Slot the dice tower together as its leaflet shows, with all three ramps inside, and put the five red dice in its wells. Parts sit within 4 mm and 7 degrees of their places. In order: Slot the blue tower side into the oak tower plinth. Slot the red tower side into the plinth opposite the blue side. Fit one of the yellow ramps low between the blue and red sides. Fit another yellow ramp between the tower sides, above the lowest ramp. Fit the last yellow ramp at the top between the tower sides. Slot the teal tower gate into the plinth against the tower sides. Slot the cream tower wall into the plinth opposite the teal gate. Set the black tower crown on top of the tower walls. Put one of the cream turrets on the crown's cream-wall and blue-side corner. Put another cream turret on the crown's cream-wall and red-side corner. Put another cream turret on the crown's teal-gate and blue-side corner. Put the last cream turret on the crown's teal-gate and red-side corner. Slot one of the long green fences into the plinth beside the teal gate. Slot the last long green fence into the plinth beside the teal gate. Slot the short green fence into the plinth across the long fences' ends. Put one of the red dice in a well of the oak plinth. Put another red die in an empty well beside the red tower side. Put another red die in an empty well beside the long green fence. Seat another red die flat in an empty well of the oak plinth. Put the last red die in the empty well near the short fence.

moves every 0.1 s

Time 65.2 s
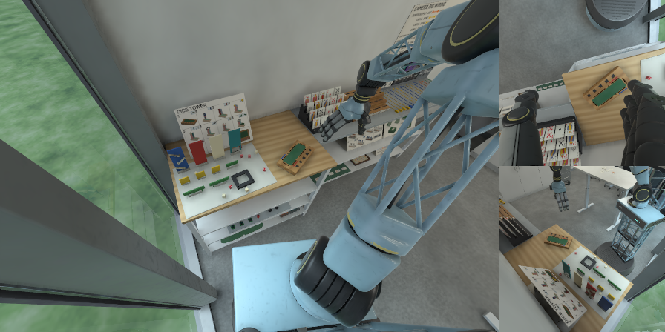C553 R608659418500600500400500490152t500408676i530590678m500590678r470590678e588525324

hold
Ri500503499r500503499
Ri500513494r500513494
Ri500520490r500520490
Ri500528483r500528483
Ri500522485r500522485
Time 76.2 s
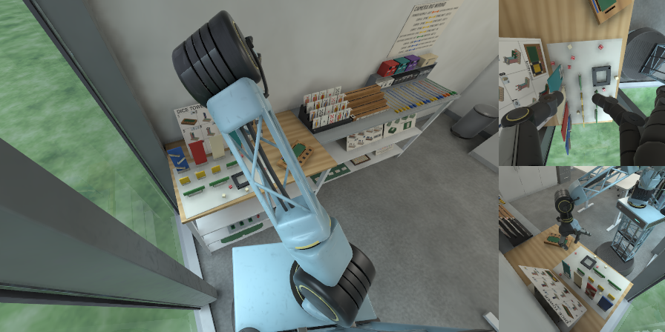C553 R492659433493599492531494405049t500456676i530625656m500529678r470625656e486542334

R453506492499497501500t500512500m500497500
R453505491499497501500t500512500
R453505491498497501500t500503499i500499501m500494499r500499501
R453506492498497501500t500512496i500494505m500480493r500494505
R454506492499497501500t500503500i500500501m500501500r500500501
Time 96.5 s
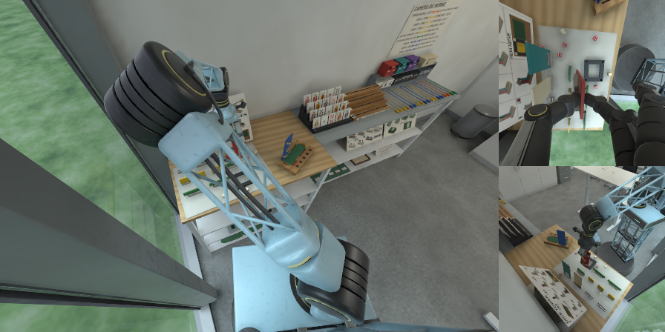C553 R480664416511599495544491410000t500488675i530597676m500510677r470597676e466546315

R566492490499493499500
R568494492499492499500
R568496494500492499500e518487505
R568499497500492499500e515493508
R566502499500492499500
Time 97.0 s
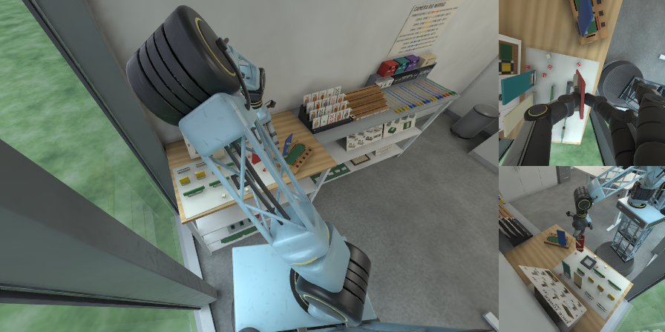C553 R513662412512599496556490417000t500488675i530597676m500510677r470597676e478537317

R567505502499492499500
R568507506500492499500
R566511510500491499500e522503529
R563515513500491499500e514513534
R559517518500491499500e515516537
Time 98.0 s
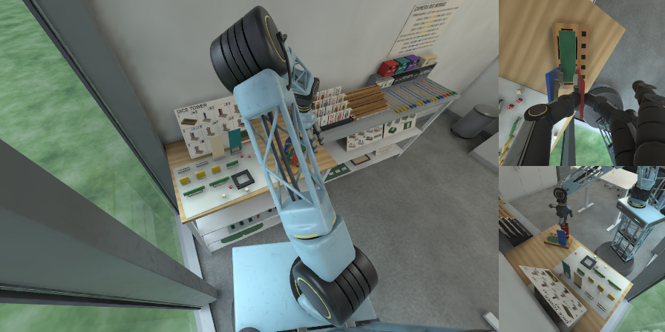C553 R564676425513599499576489436000t500488675i530597676m500510677r470597676e500543346

R506504505501497499500
R501502502
hold
hold
hold
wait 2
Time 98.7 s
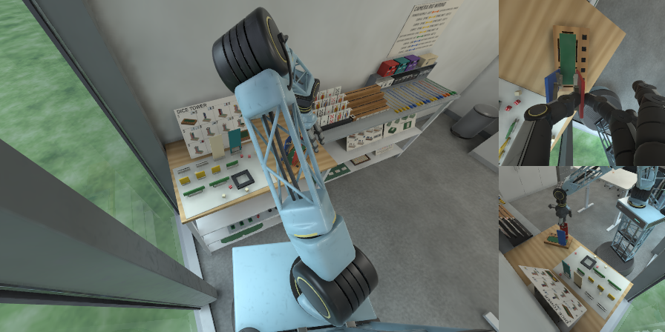C553 R565676426514599500577489437000t500488675i530597676m500510677r470597676e501544347

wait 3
R499502499
R499503499
R499503499
R500503500
R501504500
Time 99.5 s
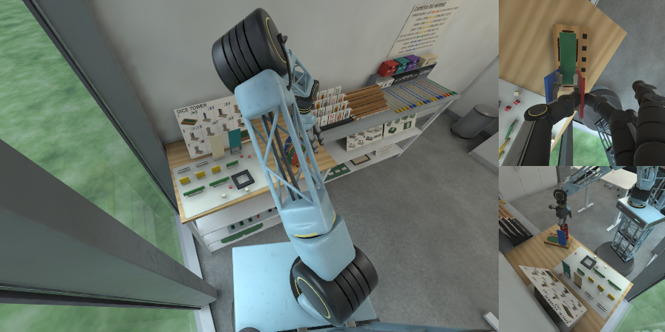C553 R565678426514599500577489437000t500488675i530597676m500510677r470597676e500545347

R501505500
R500506500
R500506500
R500506500
R501506500
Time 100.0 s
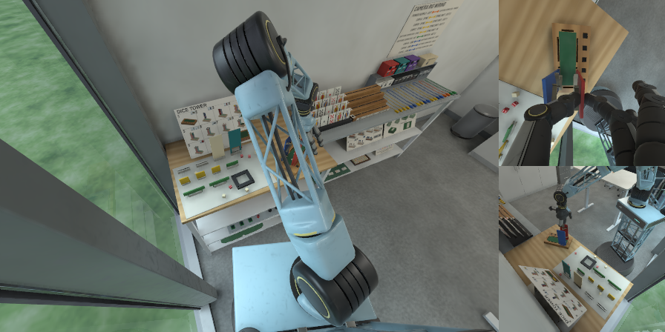C553 R565681426514599500577489437000t500488675i530597676m500510677r470597676e500546349

R500506499
R500506499
R499506500
R500505500
R500503500
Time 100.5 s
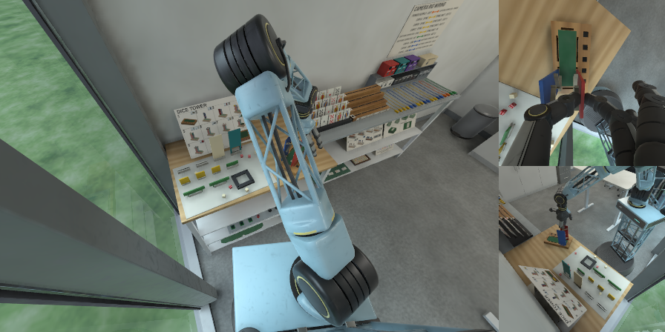C553 R565684426514599500577489437000t500488675i530597676m500510677r470597676e501547350

hold
hold
R500500500
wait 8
Rt500518491m500470483
Rt500504498m500492497
Rt500499500m500500501
Rm500501500
Rt500499500
Rm500500499
Rt500496500m500502499
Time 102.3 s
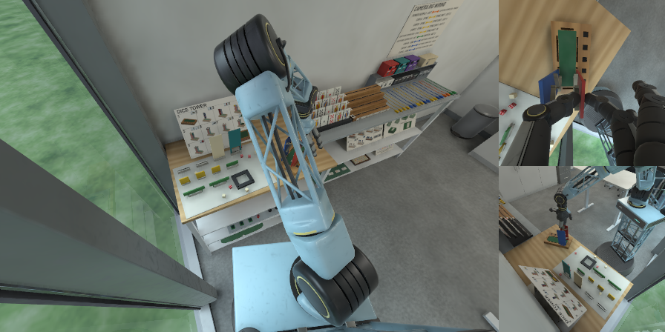C553 R565684426514599500577489437004t500485675i530597676m500513678r470597676e501547350

Rt500493500i500511494m500506499r500511494
Rt500492501i500516490m500507500r500516490
Rt500496501i500516490m500504501r500516490
R500497500i500514490r500514490
R500489500i500513490r500513490
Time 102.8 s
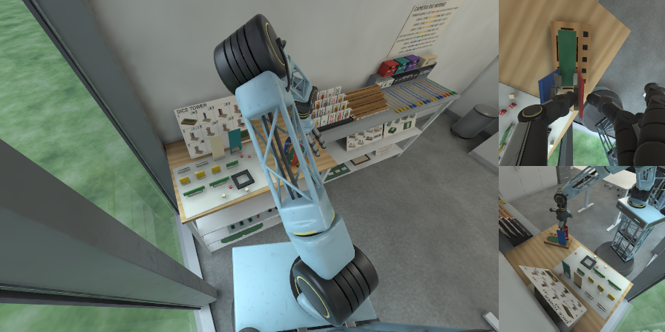C553 R565684426514599500577489437017t500479676i530615665m500519678r470615665e501547350

R500481500
R500479500i500506495r500506495
R500483500
R500491500
hold
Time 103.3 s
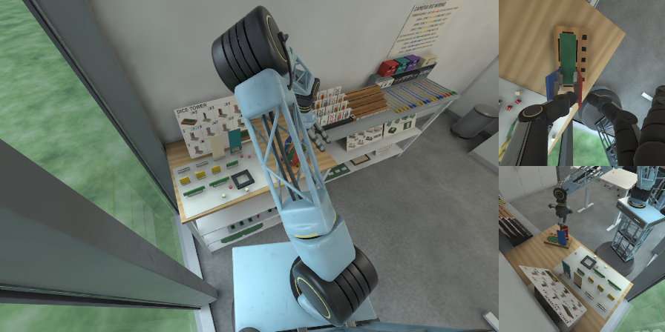C553 R565675426514599500577489437016t500479676i530625657m500519678r470625657e501543346

hold
hold
R499490503
R497479507
R494466514
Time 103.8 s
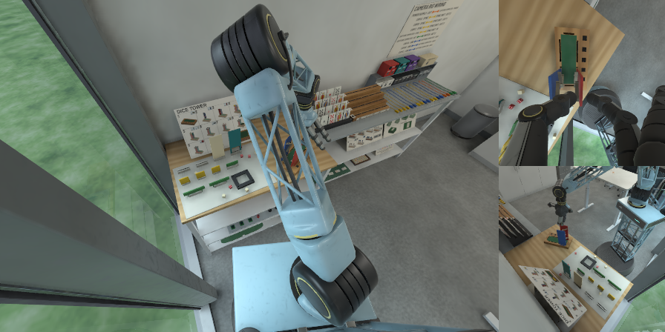C553 R564672427514599500577489437016t500479676i530625657m500519678r470625657e500542345

R492460519
R491458521e497497495
R492461518e490504498
R493470513e490505499
R496479508e495502499
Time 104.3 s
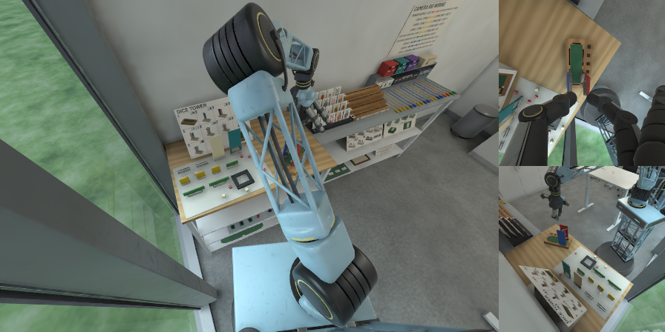C553 R560653436514599500577489437016t500479676i530625657m500518678r470625657e497542342

R499489503
R500495501
hold
hold
hold
hold
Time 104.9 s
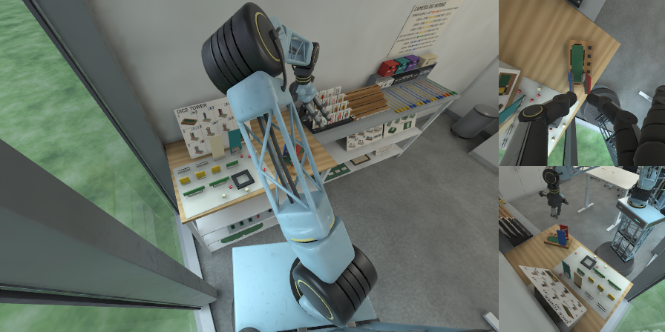C553 R560650437514599500577489437016t500479676i530625657m500518678r470625657e497542342

hold
R500500500500501500500
R501500500500502501500
R500500500500503501500
R501500500501504500500
R500500500501506500500e500499499
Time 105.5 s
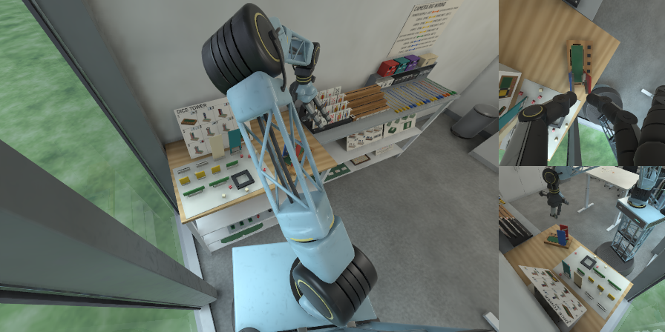C553 R560650437514599500574490434016t500479676i530625657m500518678r470625657e497542342

R500500499501507500500
R501500500501508500500
R500500500501509500500e502500500
R499500500501510501500
R501500500502511501500e503498500
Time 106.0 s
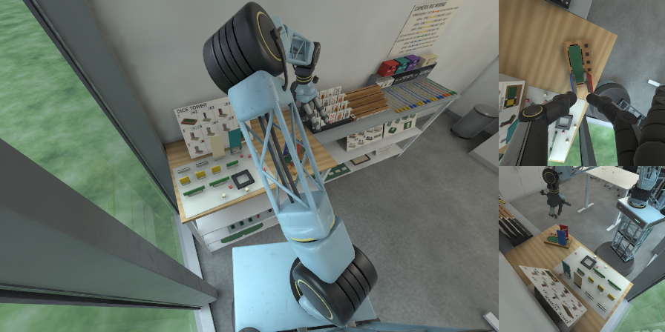C553 R560650437513599500563491423016t500479676i530625657m500518678r470625657e498542342

R501500500502512501500
R499500500502514500500e502499500
R500500500501515500500
R501500500502515501500e503499500
R500500500502516501500e503498500
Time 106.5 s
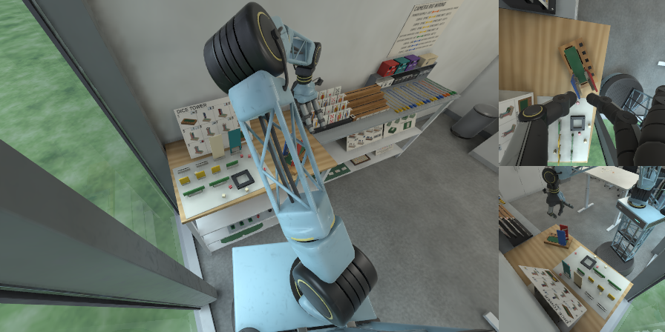C553 R560650437512599500542495409016t500479676i530625657m500518678r470625657e498542342

R500500499502517501500
R500499499502518501500e502499501
R500500500502518501500e503498500
R501500500502519500500e503498500
R501500500502520500500e502499501
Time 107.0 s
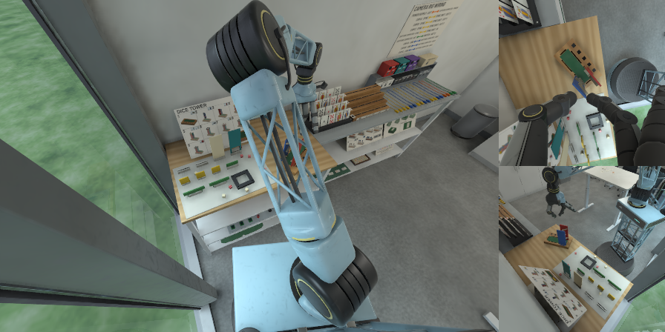C553 R560650437511599499510498401016t500479676i530625657m500518678r470625657e499541343

R500500500502521501500
R500500500502521501500e502499500
R501500500502521501500e503499500
R501500500502522501500e504498500
R501499500502523501500e502499500
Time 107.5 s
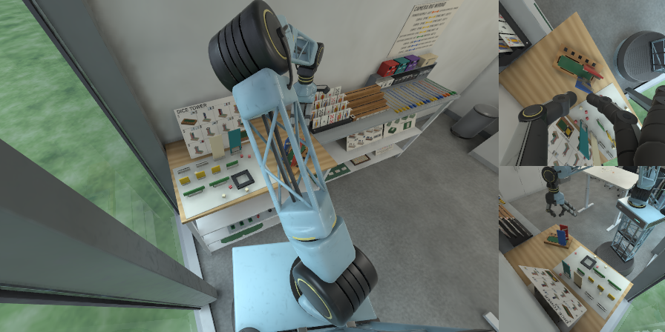C553 R560650437509600499472502404016t500479676i530625657m500518678r470625657e500541343

R500500500502523501500e502499500
R500500500502523501500e502499500
R500500500502523501500e502499500
R500500500502524501500e502499500
R500500500502524501500e503499500
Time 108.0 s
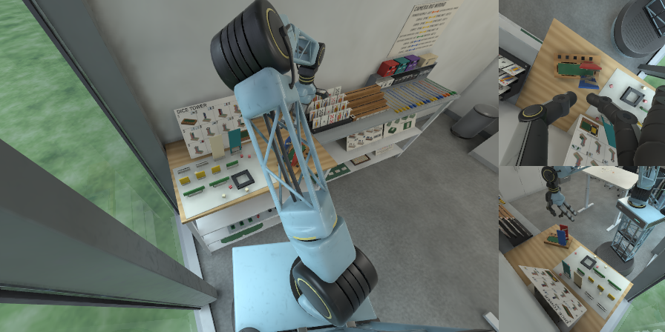C553 R560650437507600500435504424016t500479676i530625657m500518678r470625657e501540343

R501500500502524501500e503499500
R501499500502524501500e503499500
R500500499501523501500e502499500
R500500499501523501500e502499501
R500500500501523501500e502499501
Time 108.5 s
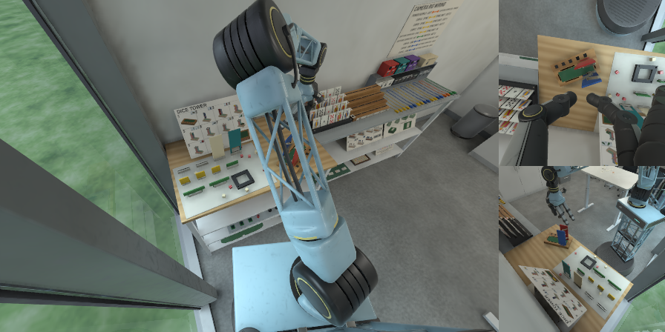C553 R560650437505600500410505457016t500479676i530625657m500518678r470625657e502540343

R500500500501523501500e502499500
R500500500501523501500e502499500
R500500500501522501500e502499500
R500500500501522501500e502499500
R500500500501521501500e502499500
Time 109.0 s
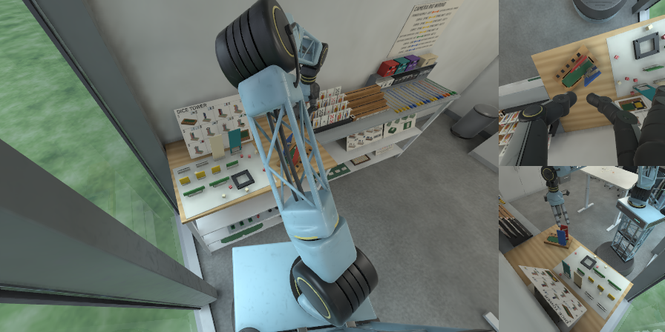C553 R560650437504600500400504496016t500479676i530625657m500518678r470625657e503540344

R500499500501521501500e502499500
R501499500501520501500e502499500
R501500500501520501500e502499500
R500500499500519501500e502499500
R500500500500518501500e502499500
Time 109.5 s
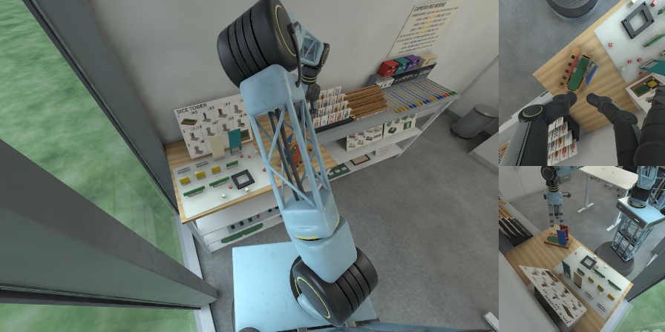C553 R560650437502600500405502530016t500479676i530625657m500518678r470625657e504539344

R500500500500517500500e502499500
R501500500501517500500
R500499500501516501500e502499499
R500499500500515501500
R500500500500513501500e503499500
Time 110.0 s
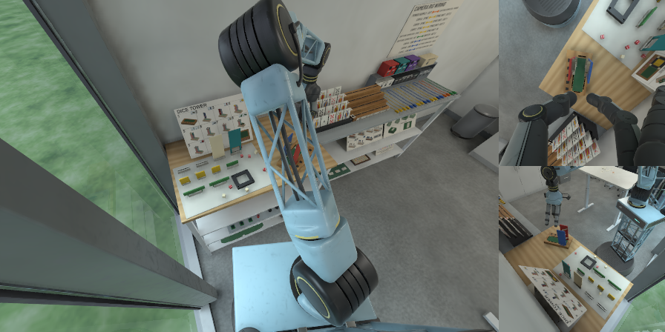C553 R560650437501600500417501556016t500479676i530625657m500518678r470625657e504539344

R500500500500512500500
R500500500500512500500e503498499
R501499500500511501500
R501500500500509501500
R500500500500508501500e501499500
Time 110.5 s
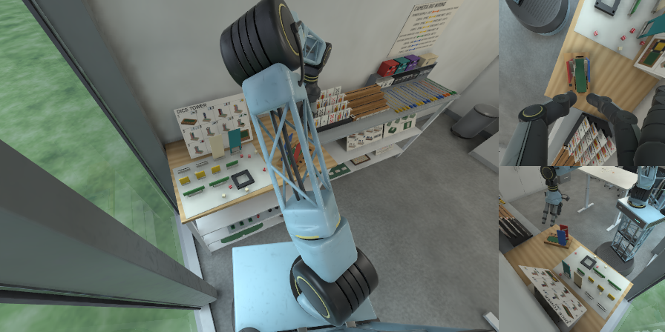C553 R560650437500600500429500571016t500479676i530625657m500518678r470625657e505539344

R499500500500507500500
R501499500500506500500
R500500500500505500500
R500500500500504500500e502498499
Re503498498
